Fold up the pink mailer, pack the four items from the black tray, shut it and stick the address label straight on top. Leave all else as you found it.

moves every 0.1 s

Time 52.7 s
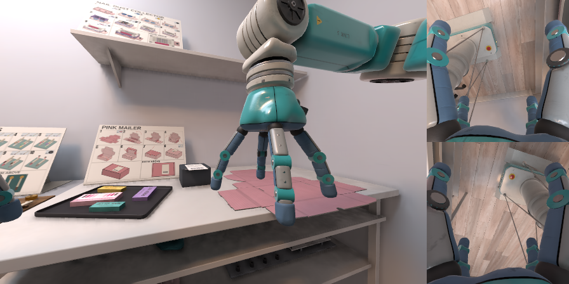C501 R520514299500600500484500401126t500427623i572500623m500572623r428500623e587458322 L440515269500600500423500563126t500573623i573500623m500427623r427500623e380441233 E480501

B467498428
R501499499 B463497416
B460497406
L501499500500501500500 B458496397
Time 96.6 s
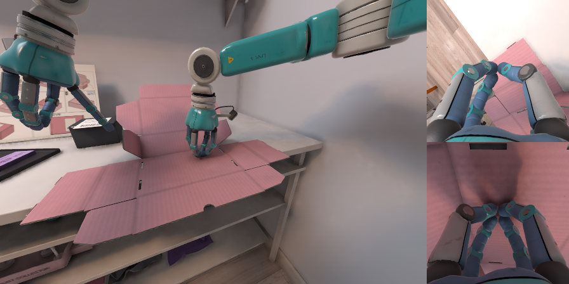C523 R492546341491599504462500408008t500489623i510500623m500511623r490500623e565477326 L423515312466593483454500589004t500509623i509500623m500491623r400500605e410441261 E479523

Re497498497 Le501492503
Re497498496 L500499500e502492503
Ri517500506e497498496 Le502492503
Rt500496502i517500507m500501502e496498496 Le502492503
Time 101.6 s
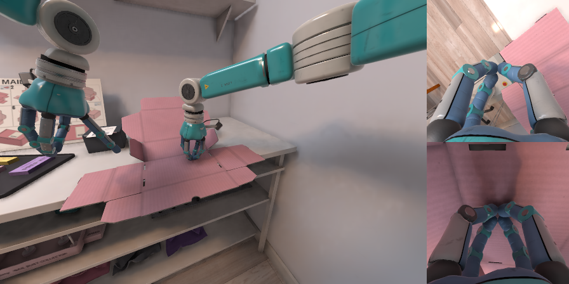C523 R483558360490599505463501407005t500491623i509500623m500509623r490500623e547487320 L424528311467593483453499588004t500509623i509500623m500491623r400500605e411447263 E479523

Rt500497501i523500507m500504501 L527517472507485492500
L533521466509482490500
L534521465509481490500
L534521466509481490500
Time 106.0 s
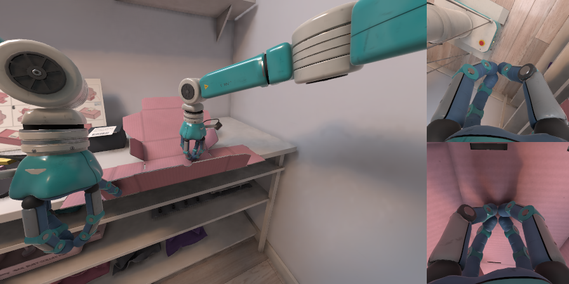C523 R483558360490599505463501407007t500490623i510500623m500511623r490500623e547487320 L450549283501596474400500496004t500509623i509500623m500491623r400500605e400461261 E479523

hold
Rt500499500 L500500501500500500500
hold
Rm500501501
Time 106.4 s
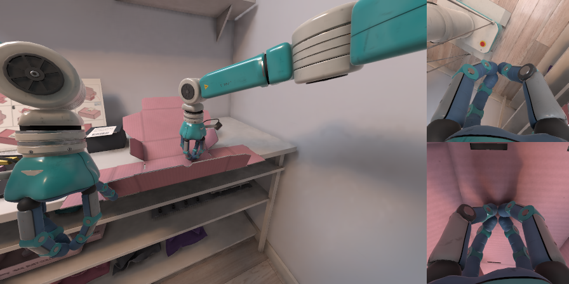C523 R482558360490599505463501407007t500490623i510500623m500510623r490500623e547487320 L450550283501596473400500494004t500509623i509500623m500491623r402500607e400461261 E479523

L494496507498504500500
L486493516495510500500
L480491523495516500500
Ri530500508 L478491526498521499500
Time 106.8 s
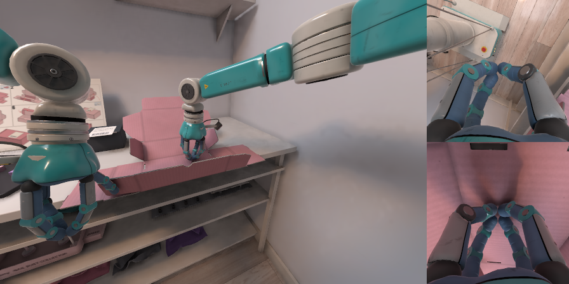C523 R482558360490599505463501407007t500489623i510500623m500510623r490500623e547487320 L445547288497595468400500508004t500509623i509500623m500491623r403500607e401462261 E479523

Rt500500501 L478493528501525499500
L480496529504529498500r497500498
L488497530505529498500r495500496
L496497531504526498500r495500495
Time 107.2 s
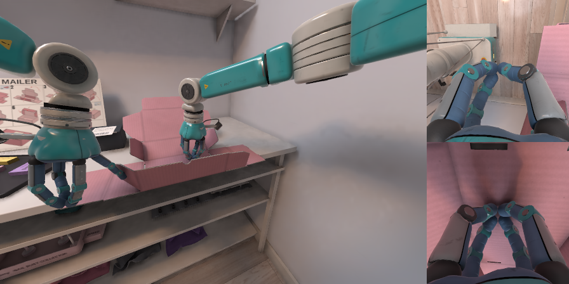C523 R482558360490599505463501407007t500490624i510500623m500510623r490500623e547487320 L436546298489596473409501542004t500509623i509500623m500491623r403500608e402463262 E479523

L507495531501526500500r496500496
Rt500500499 L516494529498527503500r498500498
L518495525496528505500r497500497
L512497520496529505500r498500498
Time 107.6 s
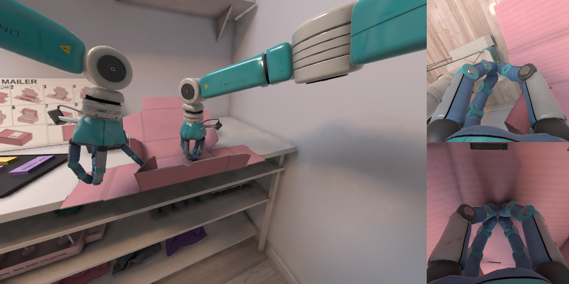C523 R482558360490599505463501407007t500490623i510500623m500510623r490500623e546487320 L440543312476595479436500577004t500509623i509500623m500491623r402500607e415465268 E479523

L501498507499513502500
L493498490502489498500
L488499478504474496500
L486503472505470495500
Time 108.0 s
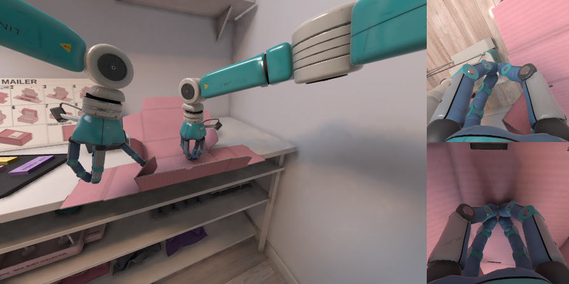C523 R482558360490599505463501407007t500490623i510500623m500510623r490500623e547487320 L439543310477595480432499573004t500509623i509500623m500491623r401500606e412464267 E479523

L487507468507471494500
Ri531500507m500501500 L490512465510473494500e459489476
L496516464513476494500
L503519464515479494500
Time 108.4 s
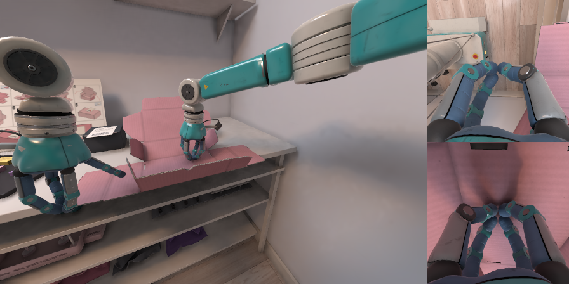C523 R482558360490599505463501407007t500490623i510500622m500510623r490500623e546487320 L436548295493599489409498540004t500509623i509500623m500491623r401500606e395460257 E479523

Ri531500508 L506519465515482494500
Rt500501500i512500505m500498500r502500499 L507516467514484494500
Rt500504498i497500499m500493497r507500496 L505498475510492495500
Rt500507496i490500495m500488494r512500494 L501475486504503497500
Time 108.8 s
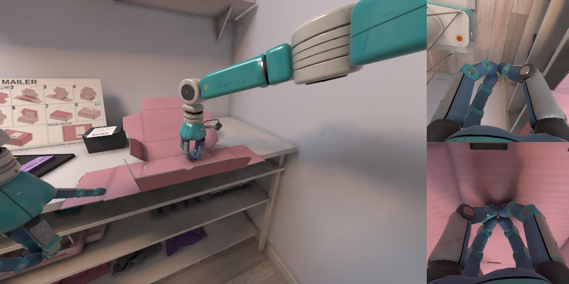C523 R483558360490599505463501407004t500491622i509500622m500509622r492500622e546487320 L438553282501600508402500520004t500509623i509500623m500491623r401500606e386459249 E479523

Rr510500495 L497461495500509499500
Rt500506497i490500495m500490494r510500494 L496459496499511500500
R501512497t500507497i489500494m500488494r512500493 L498470497500508500500e497479488
R501513497t500508496i488500493m500488493r513500492 L499487499
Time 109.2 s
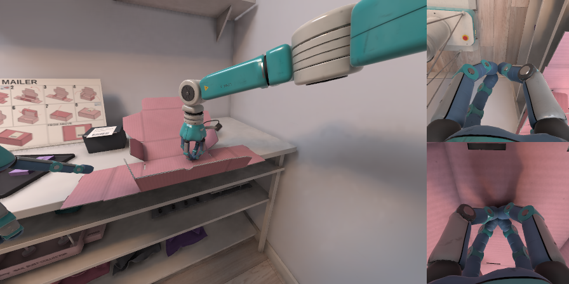C523 R483559360490599505463501407000t500493620i507500620m500507621r494500621e546487320 L437538280503600509406500533004t500509623i509500623m500491623r401500606e382449242 E479523

hold
L500500502499500500500
hold
Rm500488493
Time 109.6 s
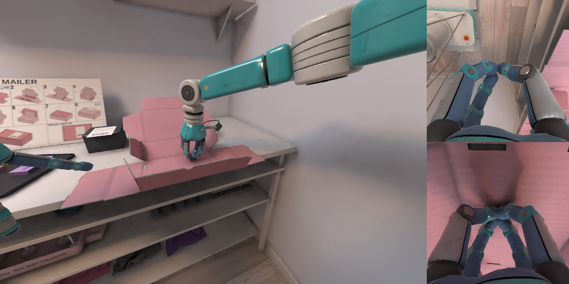C523 R483559360490599505463501407000t500493620i506500620m500507620r494500621e546487320 L437537280503600509406500534004t500509623i509500623m500491623r401500606e383448242 E479523

R501513496 Lt500503500i504500500m500496500r509500507
L503494513501500502500t500521500i520500500m500480500r564500519
L508487529504501503500t500525500i528500500m500472500r557500517
L512483540505502504500t500526500i530500500m500469500r536500505
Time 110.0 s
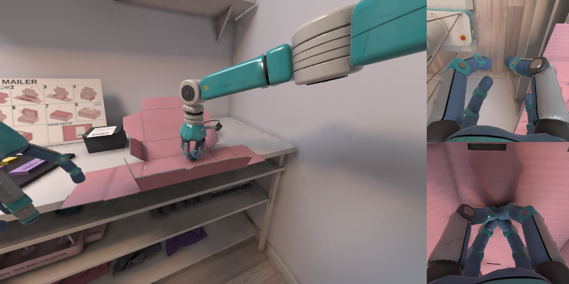C523 R483559360490599505463501407000t500493620i506500620m500506620r494500621e547487320 L439535286501599511406497534036t500526624i524500624m500476623r446500625e385447245 E479523

L513482542505501505500t500519499r509500498
L513482542505501505500
L512482541505502504500
L512482541506502504500e525492515
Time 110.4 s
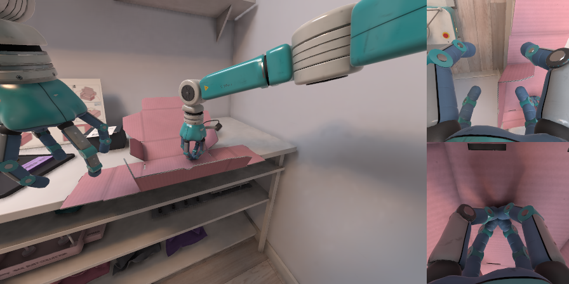C523 R482559360490599505463501407000t500493620i506500620m500506620r494500621e546487320 L444527303495598518407488536075t500544623i543500623m500456623r455500623e395445253 E479523

L512482541506501504500e526494515
L507488543504503503500i501500500
L497498544501506502500
L489504544500508500500
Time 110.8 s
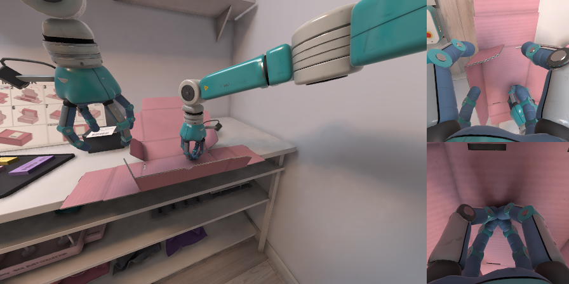C523 R482559360490599505463501407000t500493620i506500620m500506620r494500621e546487320 L446522321491597523410482540076t500544623i544500623m500455623r455500623e404446260 E479523

L488506544500508499500
L487507545499508500500
L488507545499508500500
L489506542500508500500
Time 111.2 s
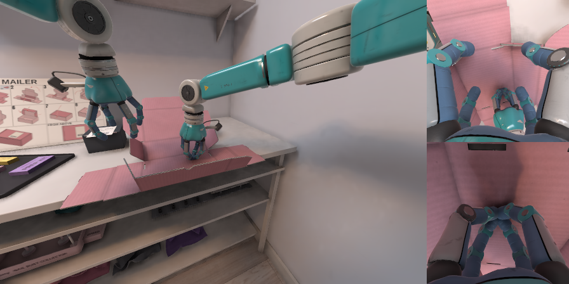C523 R483559360490599505463501407000t500493620i506500620m500506620r494500621e547487320 L441525340494597522415484550076t500544623i544500623m500455623r455500623e411457266 E479523

L490504536500507500500
L490504532500505500500
L494503521500503500500
L497501509
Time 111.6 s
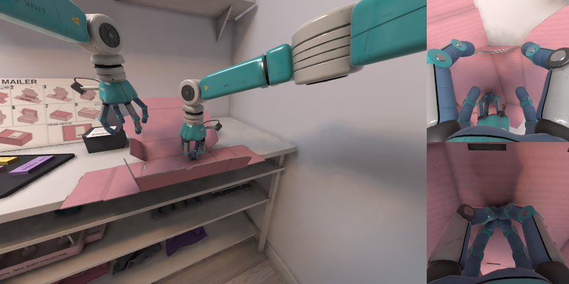C523 R482558360490599505463501407000t500493620i506500620m500506620r494500621e547487320 L437527352497598522419485557076t500544623i544500623m500455623r455500623e423467271 E479523

hold
hold
L499512501
L499524501
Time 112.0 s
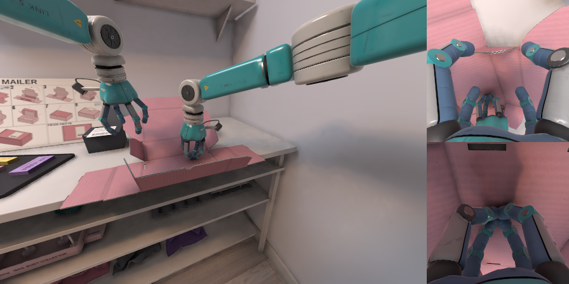C523 R483559360490599505463501407000t500493620i506500620m500506620r494500621e546487320 L437529353496597522420484557076t500544623i544500623m500455623r455500623e424468271 E479523

L500528501
L500523501
L500519501
L499518500
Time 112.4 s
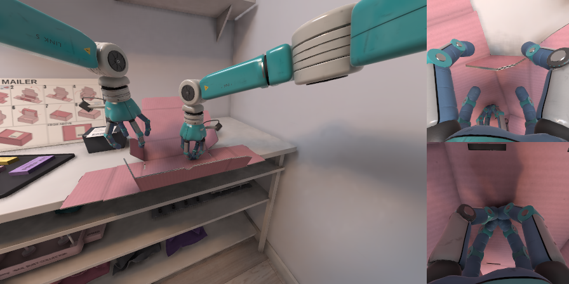C523 R483559360490599505463501407000t500493620i506500620m500506620r494500621e547487320 L437540353496597522419484557076t500544623i544500623m500455623r455500623e426475271 E479523

L500517501
L500516501
L500510501
hold
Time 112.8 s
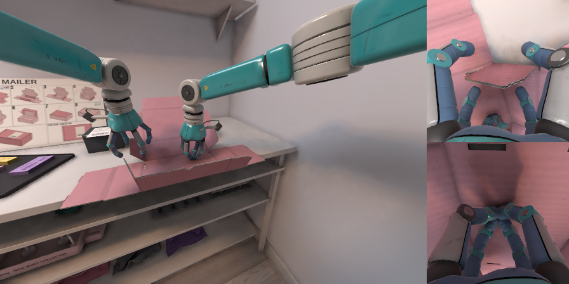C523 R483559360490599505463501407000t500493620i506500620m500506620r494500621e547487320 L437546353496597522419484557076t500544623i544500623m500455623r455500623e428479271 E479523

hold
hold
Lt500482500i488500500m500512500r512500500
Lt500490505i493500503m500507503r507500503
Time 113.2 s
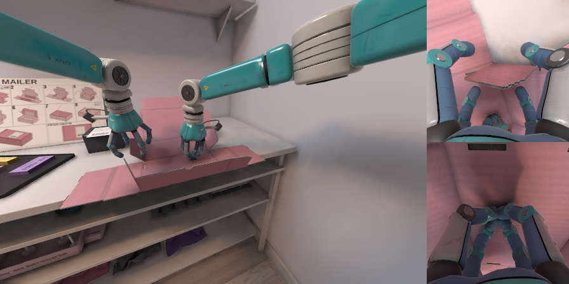C523 R483559360490599505463501407000t500493620i506500620m500506620r494500621e547487320 L437546353496597522419484557070t500540623i542500623m500457623r457500623e428479271 E479523

Lt500481499i483500497m500517497r516500498
Lt500477494i483500496m500517496r517500496
Lt500475492i484500496m500516496r517500496
Lt500479492i485500494m500515494r516500494
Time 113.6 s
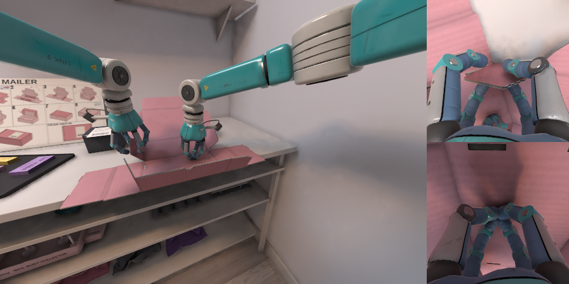C523 R483559360490599505463501407000t500493620i506500620m500506620r494500621e547487320 L437546353496597522419484557023t500513620i523500621m500476621r476500621e428479271 E479523

Lt500482492i485500494m500514494r515500494
L500500500t500482490i486500493m500513494r514500493
Lt500484492i488500495m500514493r512500494
L499500500500501500500t500484492i489500495m500514492r513500493
